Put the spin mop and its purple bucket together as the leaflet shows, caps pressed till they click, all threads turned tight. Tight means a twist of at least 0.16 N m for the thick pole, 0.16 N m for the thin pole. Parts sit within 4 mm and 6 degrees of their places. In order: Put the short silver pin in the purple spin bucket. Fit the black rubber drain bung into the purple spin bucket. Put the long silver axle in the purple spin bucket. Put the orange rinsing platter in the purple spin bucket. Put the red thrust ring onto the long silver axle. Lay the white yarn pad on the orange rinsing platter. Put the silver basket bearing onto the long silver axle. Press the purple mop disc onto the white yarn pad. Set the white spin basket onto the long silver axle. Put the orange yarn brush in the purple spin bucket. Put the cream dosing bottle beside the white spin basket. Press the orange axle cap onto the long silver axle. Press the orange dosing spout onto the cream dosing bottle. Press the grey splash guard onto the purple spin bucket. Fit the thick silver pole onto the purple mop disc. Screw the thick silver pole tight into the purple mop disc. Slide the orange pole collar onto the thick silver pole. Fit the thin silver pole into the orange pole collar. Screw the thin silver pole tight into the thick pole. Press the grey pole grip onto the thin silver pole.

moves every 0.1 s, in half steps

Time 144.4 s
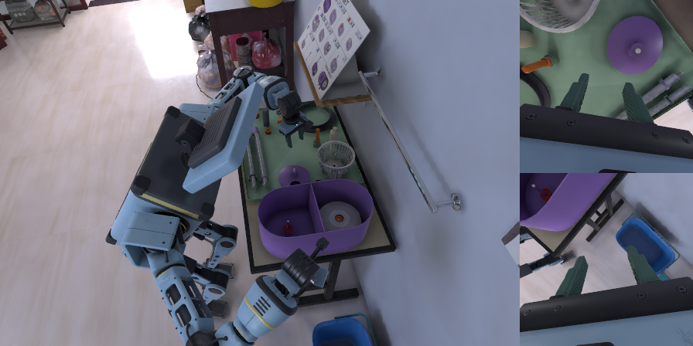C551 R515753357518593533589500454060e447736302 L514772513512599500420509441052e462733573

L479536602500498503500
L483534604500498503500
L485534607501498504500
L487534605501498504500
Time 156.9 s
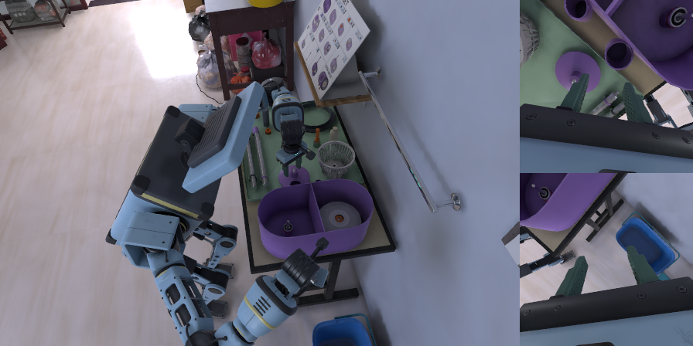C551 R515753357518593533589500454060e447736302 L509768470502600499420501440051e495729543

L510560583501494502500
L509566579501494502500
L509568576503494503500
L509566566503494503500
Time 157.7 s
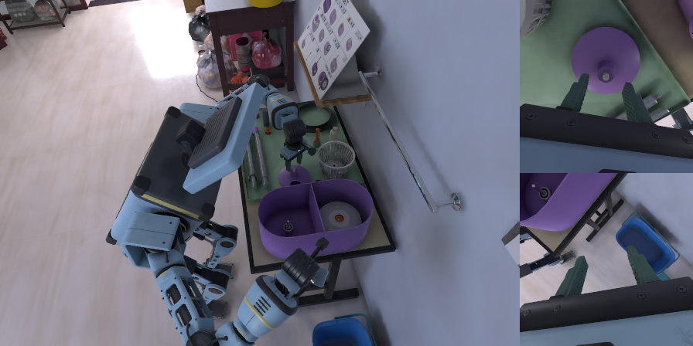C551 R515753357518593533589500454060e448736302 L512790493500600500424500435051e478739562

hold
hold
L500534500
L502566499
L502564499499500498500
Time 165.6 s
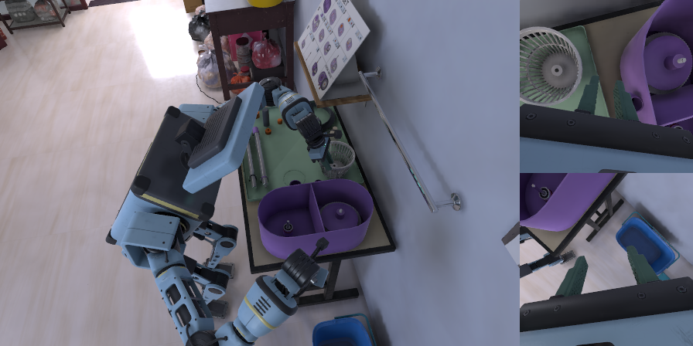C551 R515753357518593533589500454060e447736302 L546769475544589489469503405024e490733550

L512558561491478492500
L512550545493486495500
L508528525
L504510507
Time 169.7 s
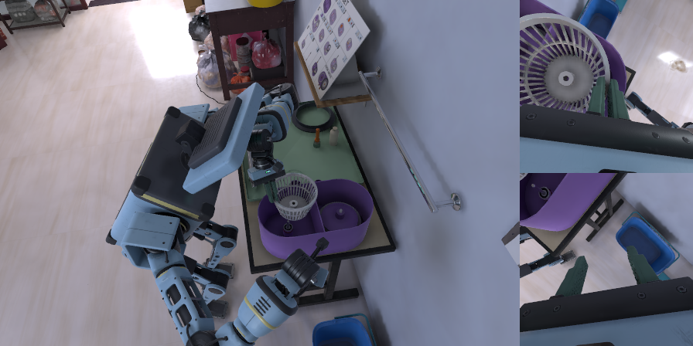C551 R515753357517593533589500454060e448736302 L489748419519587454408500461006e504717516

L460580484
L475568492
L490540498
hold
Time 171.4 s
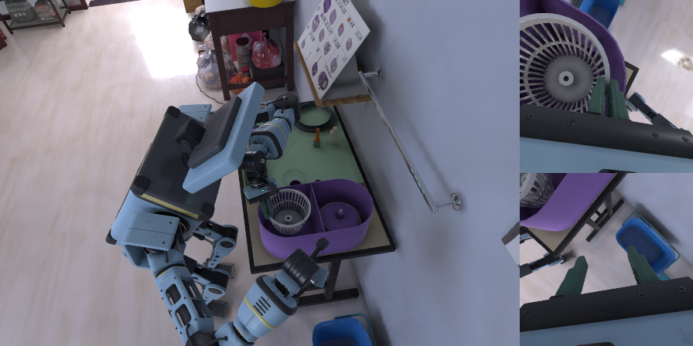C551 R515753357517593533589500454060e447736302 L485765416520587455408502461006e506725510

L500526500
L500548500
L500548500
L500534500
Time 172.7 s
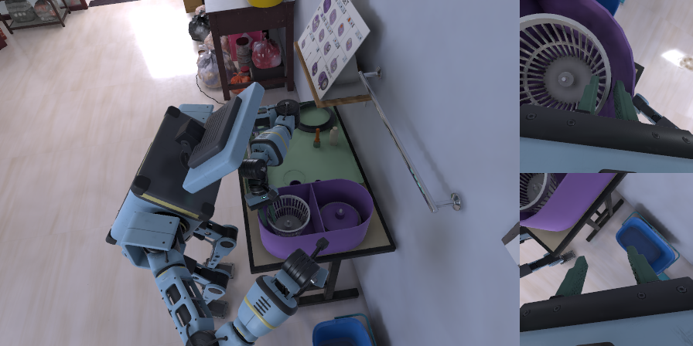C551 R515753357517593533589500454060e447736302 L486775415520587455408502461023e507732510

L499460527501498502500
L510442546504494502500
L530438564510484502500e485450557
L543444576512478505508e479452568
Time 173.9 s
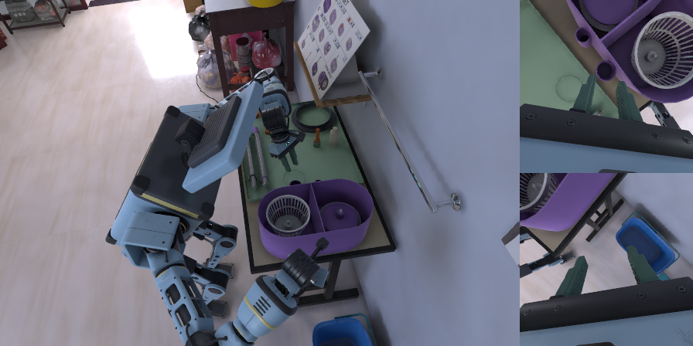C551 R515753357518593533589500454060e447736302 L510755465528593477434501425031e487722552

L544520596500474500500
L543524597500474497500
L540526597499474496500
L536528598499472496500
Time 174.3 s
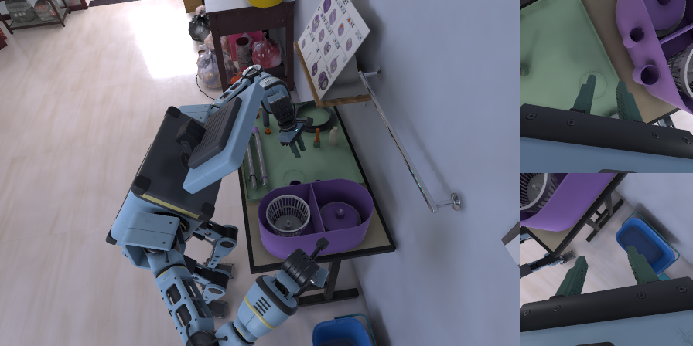C551 R515753357518593533589500454060e448736302 L519760486533593482449501414031e474728566

L531530599498472494500
L528532599496474493500
L524532600497474490500
L524530600495472488500
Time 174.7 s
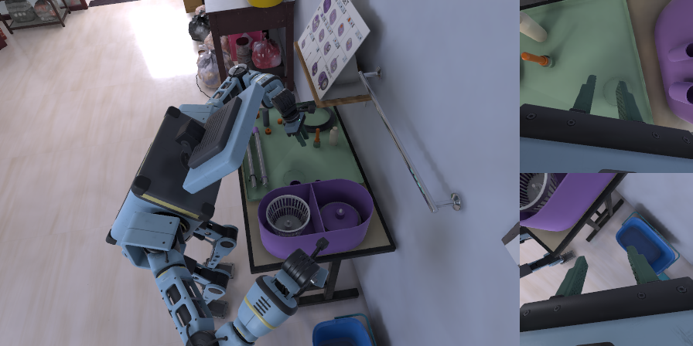C551 R515753357518593533589500454060e447736302 L525767508541590487468501405031e457732576

L524530600497472487500
L524530600498472486500
L524532600497472484500
L525532592498476486500
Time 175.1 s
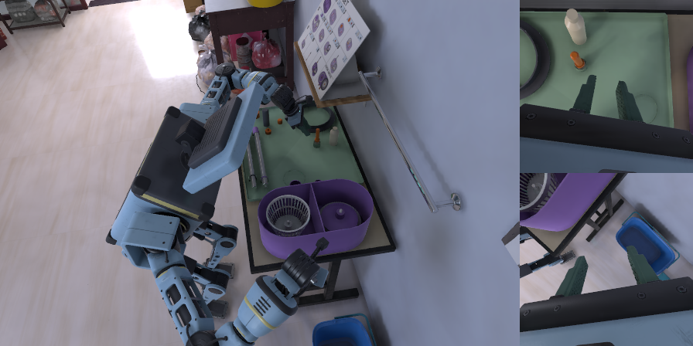C551 R515753357518593533589500454060e448736302 L531773530552585494489500401031e442733581

L523530577498484488500
L517520551499490493500
L507510523
L501502504
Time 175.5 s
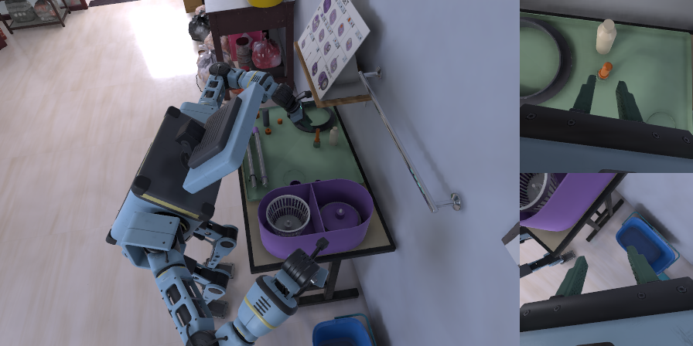C551 R515753357518593533589500454060e448736302 L534778542557582498497500400031e436733582

hold
hold
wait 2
L500500497
hold
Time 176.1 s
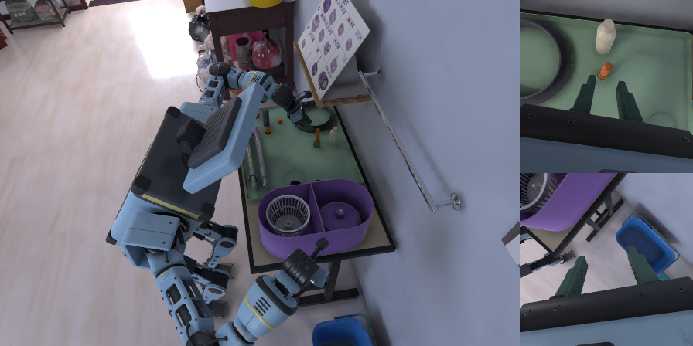C551 R515753357518593533589500454060e448736302 L534778541557582498497500400031e436733582

hold
hold
L513520500
L526540499
L531548500
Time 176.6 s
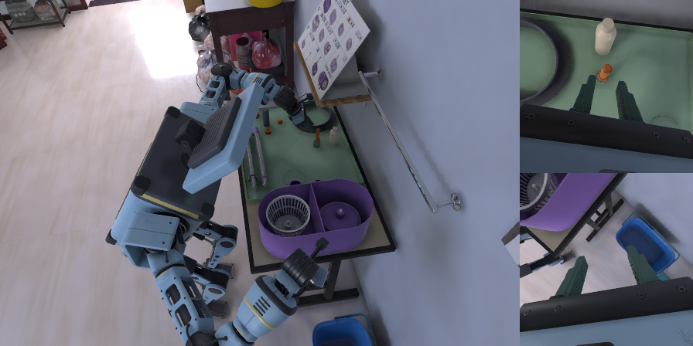C551 R515753357518593533589500454060e448736302 L537782541557582498497500400031e439733581

L530542501
L521532500
L514522498
L507510499
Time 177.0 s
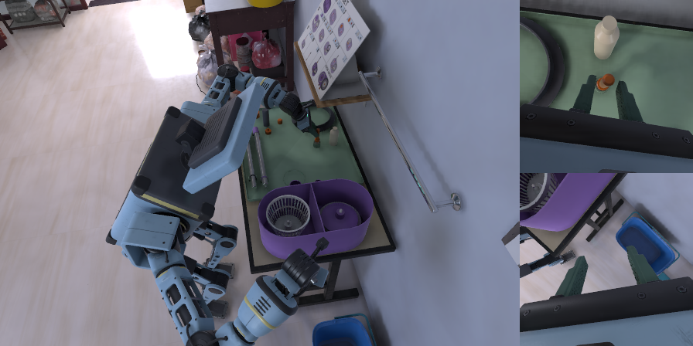C551 R515753357517593533589500454060e448736302 L542790541557582498497500400031e444735580

hold
hold
L500500500500500500469
hold
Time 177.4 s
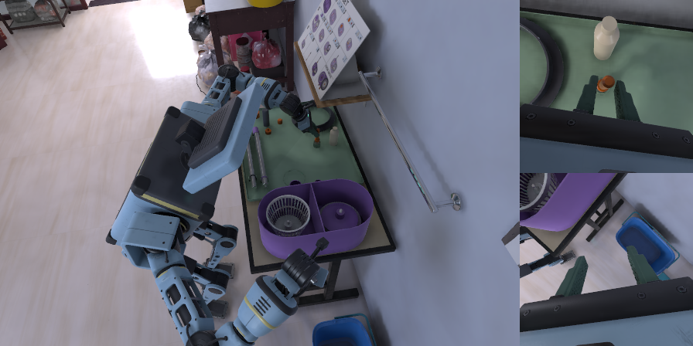C551 R515753357518593533589500454060e448736302 L542790541557582498497500400019e444735580

hold
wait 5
L500500503
hold
hold
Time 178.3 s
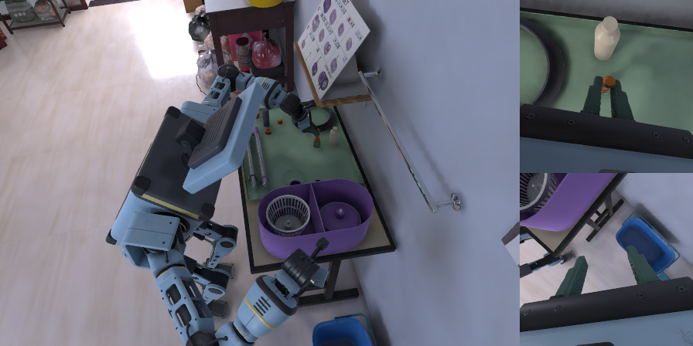C551 R515753357518593533589500454060e448736302 L542790541557582498497500400015e444735580

hold
L498468494500504500500
L493436488500508500500
L483422470500518500500
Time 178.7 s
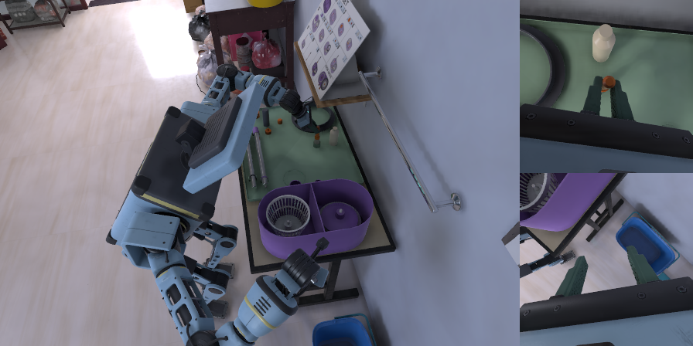C551 R515753357517593533589500454060e448736302 L542783541557582497494500400015e443734580

L473428449500530500500
L469432442500536500500
L467436439500538500500
L466442435500538500500
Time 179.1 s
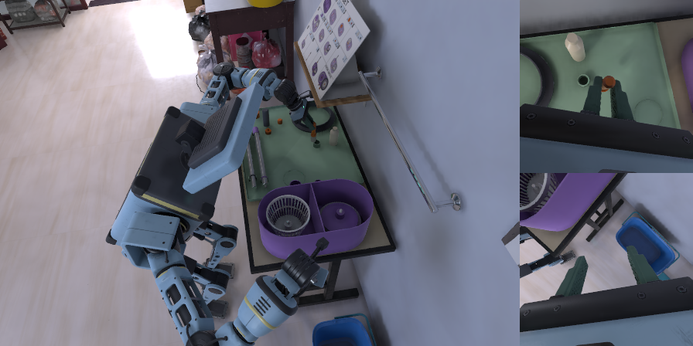C551 R515753357517593533589500454060e448736302 L535768529555582483470501405015e441733581

L463448432500536500500
L462454427500536500500
L465460425498536501500
L468464422498538501500
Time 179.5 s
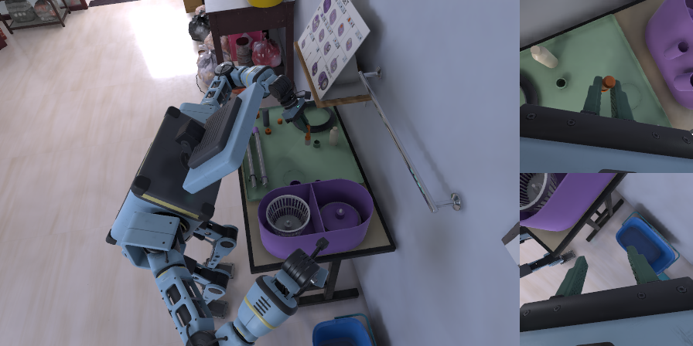C551 R515753357517593533589500454060e448736302 L527758513548582469445501416015e445732580

L473470421500538500500
L480474417499536498500
Re500502500 L486480415498536501500e560494478
L500484416498536501500
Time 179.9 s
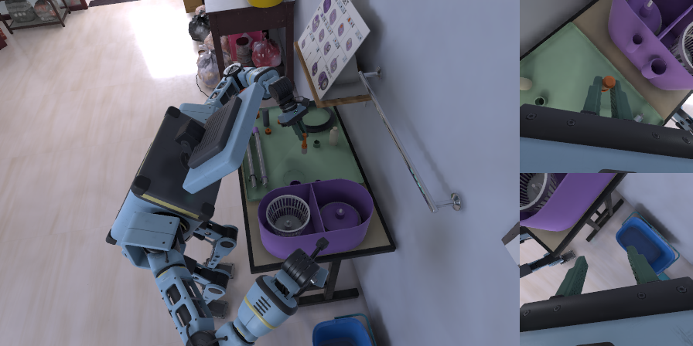C551 R515753357518593533589500454060e448736302 L522752495538582457424500435015e456732576

L511486417500536500500
L520494421500536500500
L526496423497536500500
L532500426497536500500
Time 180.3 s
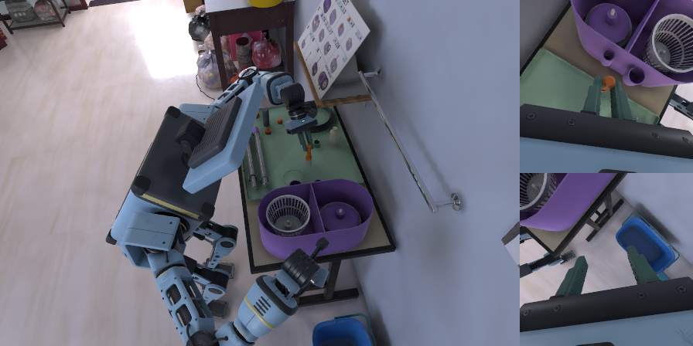C551 R515753357517593533589500454060e448736302 L526750477524582448409500458015e473732567

L534502429500536500500e567500446
L534506438500534500500
L530508449499528498500
L518506469499516498500
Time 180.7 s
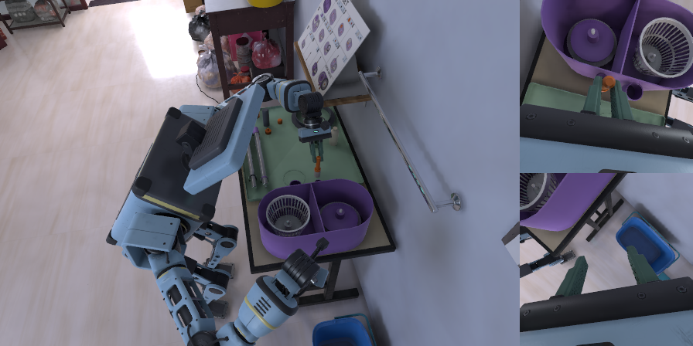C551 R515753357517593533589500454060e448737302 L533751464510582443402500483015e486733555

hold
L500500500500500500500
hold
L500502500
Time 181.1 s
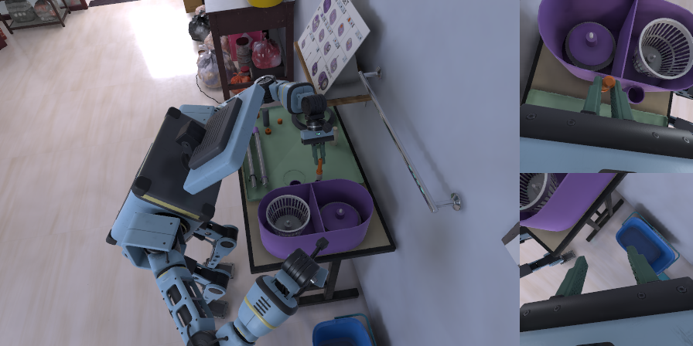C551 R515753357518593533589500454060e448737302 L534751462509582443401500485015e488733553

L499510493
L498518488
L498520488
L499520493
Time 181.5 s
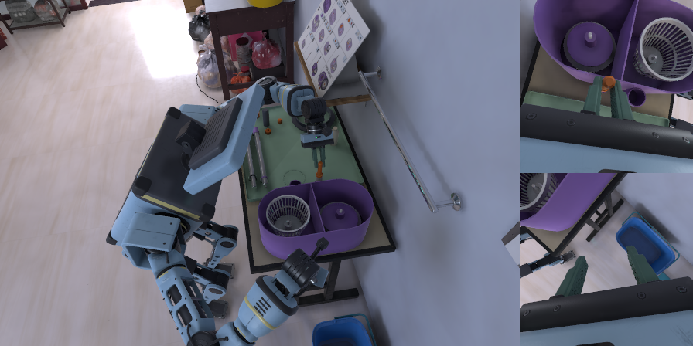C551 R515753357517593533589500454060e448737302 L534755460509582443401500485015e488734553

L499518498
L500514500
L500508500
hold
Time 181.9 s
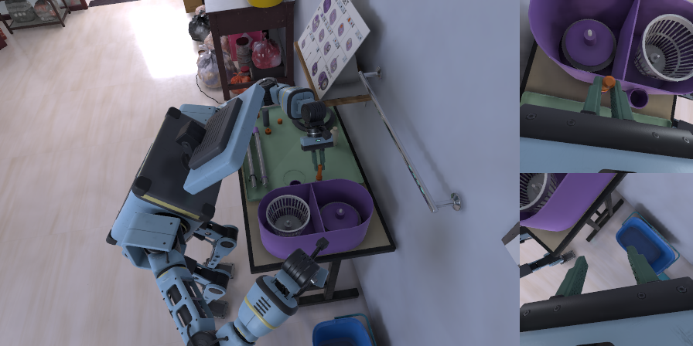C551 R515753357517593533589500454060e448737302 L534758460509582443401500485015e488735553

hold
hold
L500524500
L500548500
L500550500
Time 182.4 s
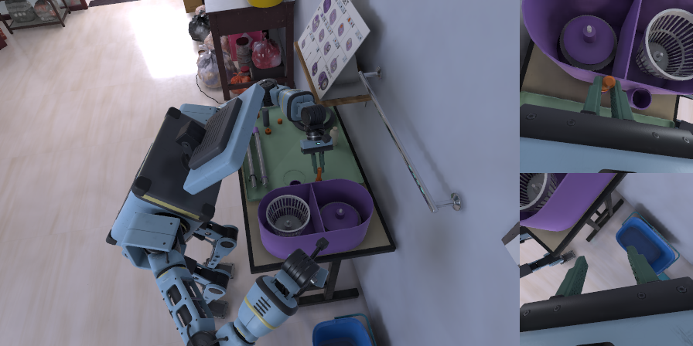C551 R515753357518593533589500454060e448737302 L534763460509582443401500485015e487738553

L500536500
L499520498
hold
hold
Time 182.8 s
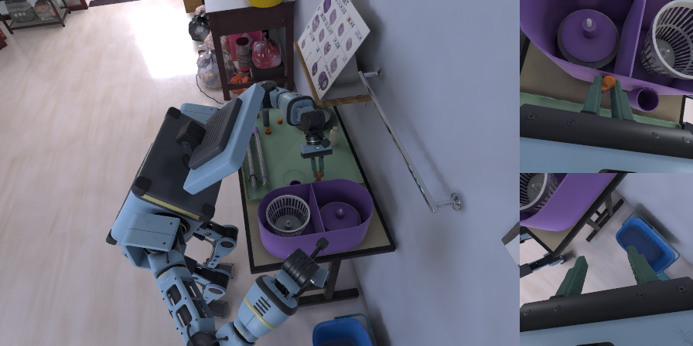C551 R515753357518593533589500454060e448737302 L534767460509582443401500485015e487740554

hold
L500504500500500500513
hold
hold
hold
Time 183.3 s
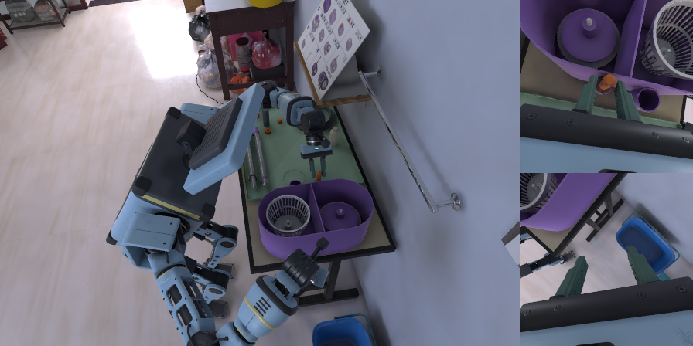C551 R515753357517593533589500454060e448737302 L534768460509582443401500485028e487740554

L498484510
L496456529500498500500e484476519
L490440547500488500500
L481444555499476498500
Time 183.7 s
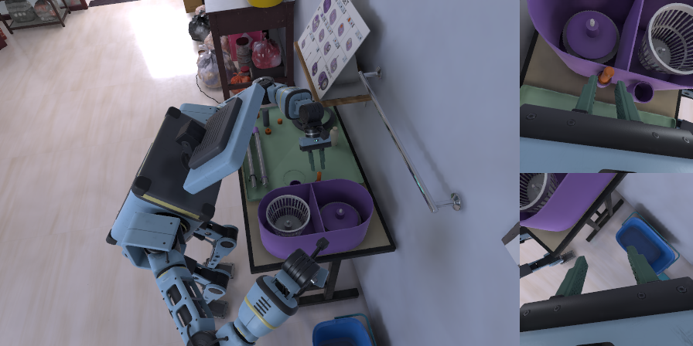C551 R515753357518593533589500454060e448737302 L533760466511582443402500481028e483736558

L475458560497466497528
L470472567496464495500
L471486571497464497500
L479500578497462497500
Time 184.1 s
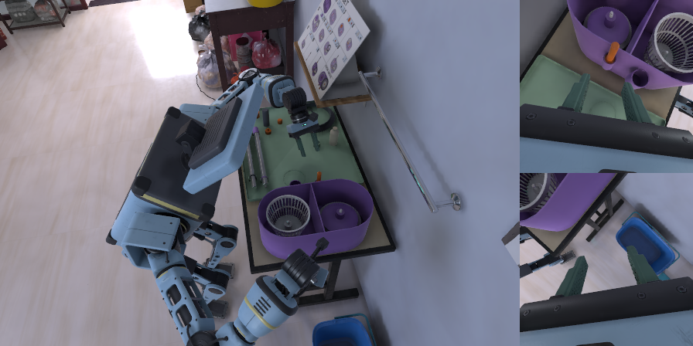C551 R515753357518593533589500454060e448737302 L527754480528580447410502456055e469734570

L490512581497462497500
L501520582497464497500
L510526583497464497500
L518532584497464497500
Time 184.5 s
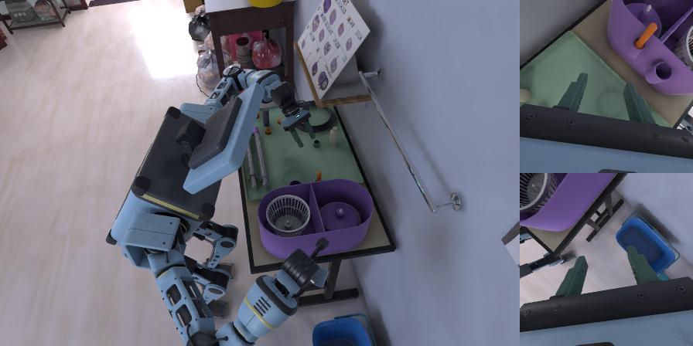C551 R515753357518593533589500454060e448737302 L526757498545577455426503432056e451733578

L524534582497464497500
L529536581497462497500
L533540579497462497500
L536544577497462497500
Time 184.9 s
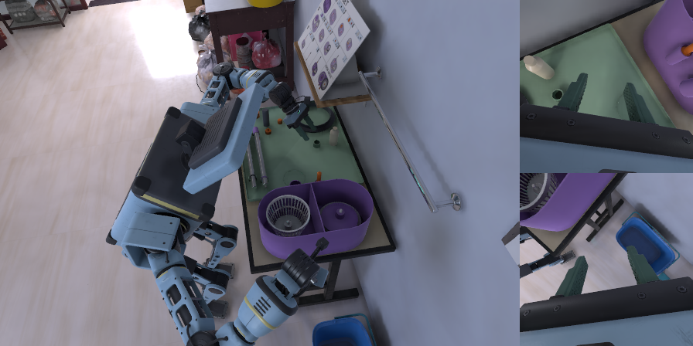C551 R515753357518593533589500454060e448737302 L532766516557575468448502414056e440733581

L541544573496462495500
L545546572498462494500
L548548569499464496500
L549550571497464497500
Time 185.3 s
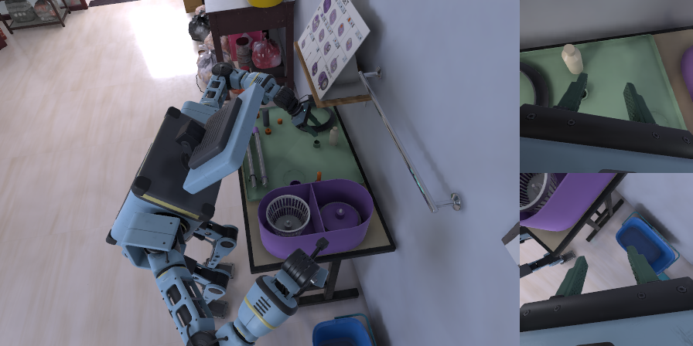C551 R515753357518593533589500454060e448737302 L542776532567573483474502403056e440733581

L548550567497464497500
L542546556497468497500
L531532537497480497500
L514514517499490498500
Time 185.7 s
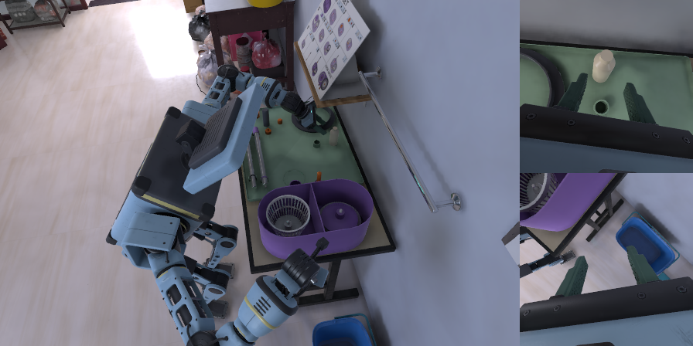C551 R515753357517593533589500454060e448737302 L551785544570571497496499400056e444736580

hold
hold
hold
L520518499
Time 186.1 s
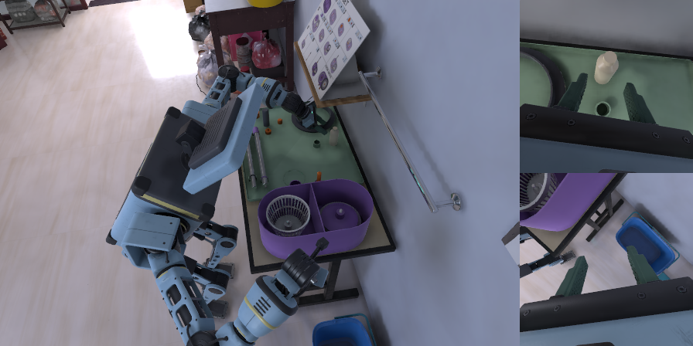C551 R515753357518593533589500454060e448737302 L551785544570571498497499400056e444736580

L540534501502500499500
L547542500e544516487
L541540499e538512486
L533528499e534508487
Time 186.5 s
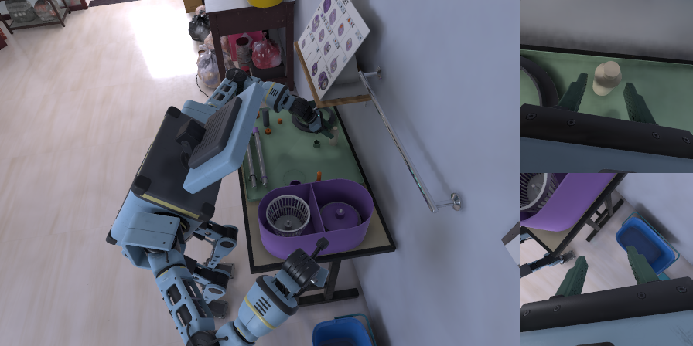C551 R515753357518593533589500454060e448736302 L560793544571571498497500400056e453739577

L518522500
L510508499
hold
hold
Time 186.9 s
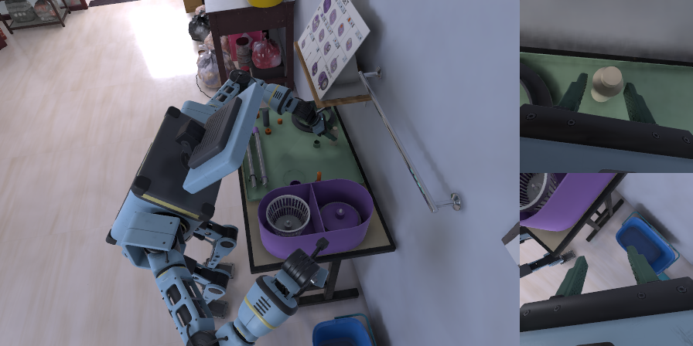C551 R515753357518593533589500454060e448737302 L563796544571571498497500400056e456740576

L500500500500500500460
L501500502500500500460
L501500502500500500460
L500500500500500500460
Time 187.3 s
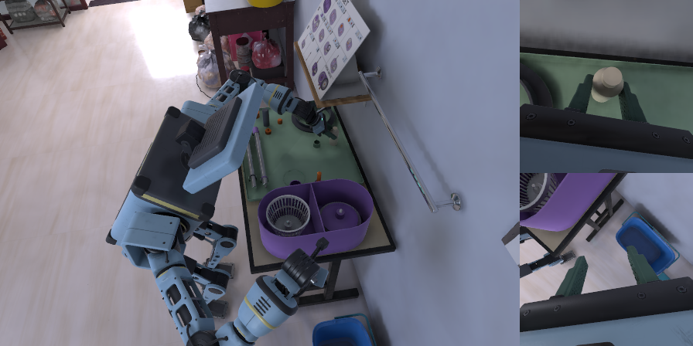C551 R515753357518593533589500454060e448737302 L563796544571571498497500400038e456740576

L499500498500500500490
L500500500500500500490
L500500500500500500490
hold
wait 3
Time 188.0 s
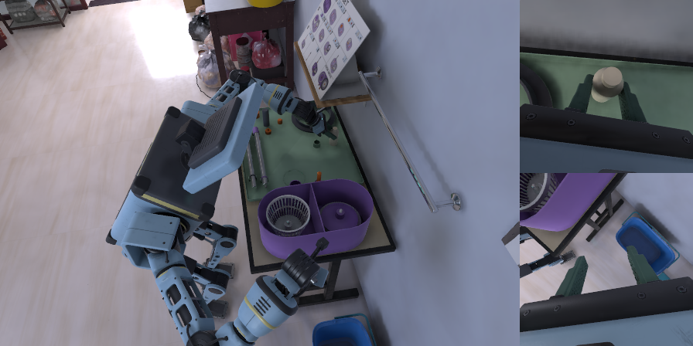C551 R515753357517593533589500454060e448737302 L563796544571571498497500400038e456740576

L495468494500508497500
L489436483502516496500
L474422467503524495500
L463426450502532493500
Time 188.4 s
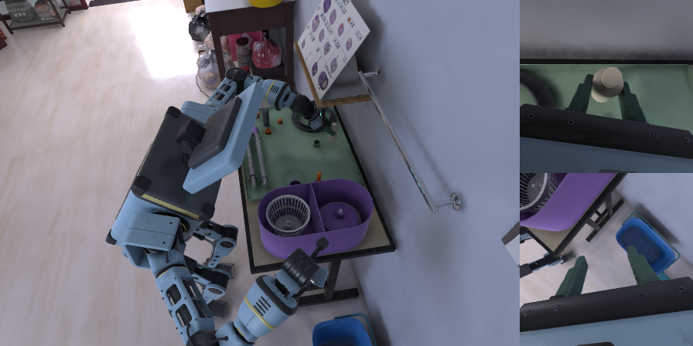C551 R515753357517593533589500454060e448737302 L560785540572569491486502401038e451737578

L457430440501536492500
L452436433500536494500
L449442430500536494500
L447448427499536496500
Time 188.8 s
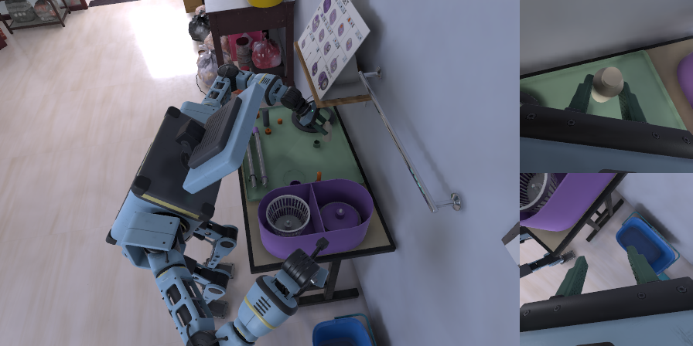C551 R515753357517593533589500454060e448737302 L550771526571565473461504408038e444734580

L445458426499536498500
L443464423499538498500
L443468420499538498500
L443470420500536500500
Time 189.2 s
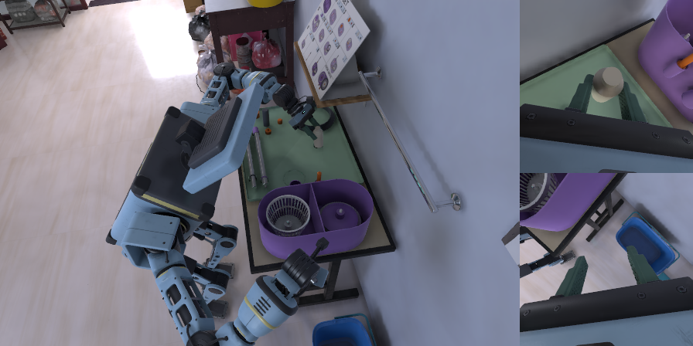C551 R515753357517593533589500454060e448737302 L537763509562564454437505422038e442733581

L446474420500536503500
L449478418500538503500
L452480418500538503500
L453484417501536504500
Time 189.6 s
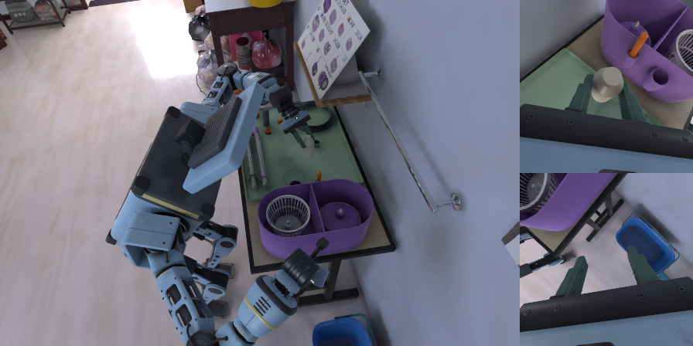C551 R515753357517593533589500454060e448737302 L526758492546565440418504442038e447733579

L456488417503536503500e557498484
L459494417503536503500e562498474
L462498417504536505500
L464504420504534507500
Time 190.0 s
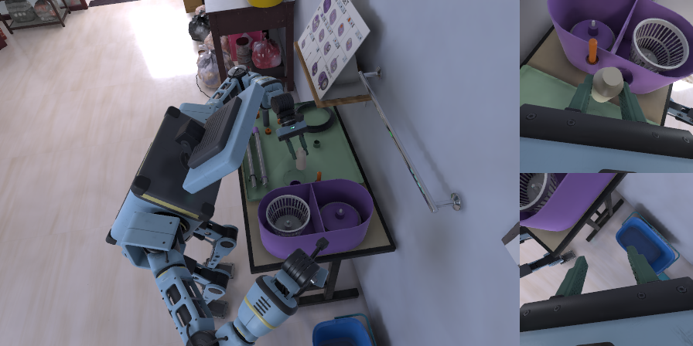C551 R515753357518593533589500454060e448736302 L517756473526568432406503467038e460734574

L469508429505532506500
L473512439504528505500
L483508464501516502500
hold
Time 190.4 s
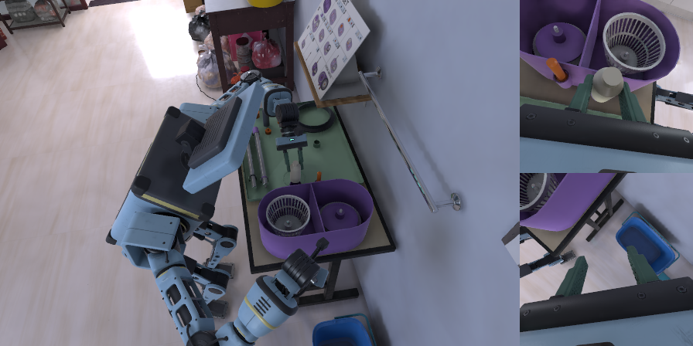C551 R515753357517593533589500454060e448737302 L511758461510571430401500485038e472736567

hold
hold
L502510493
L501520486
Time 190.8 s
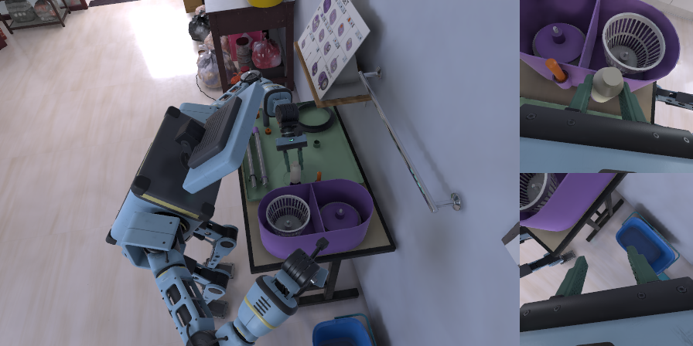C551 R515753357518593533589500454060e448737302 L511759460511571430401500485038e472736567

L501522489
L500518494
L499516498
L500514500
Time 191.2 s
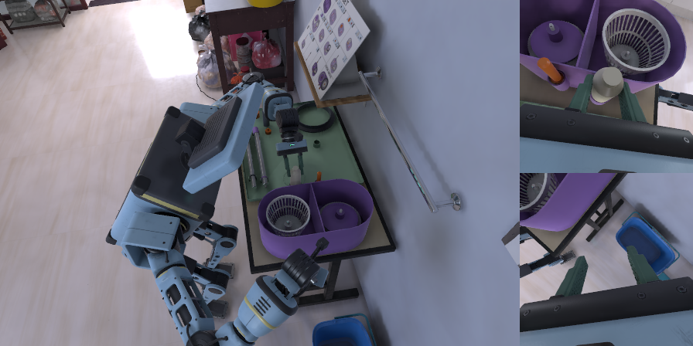C551 R515753357517593533589500454060e448737302 L511763459511570430401500485038e473737566

L500510503
L500504503
hold
hold
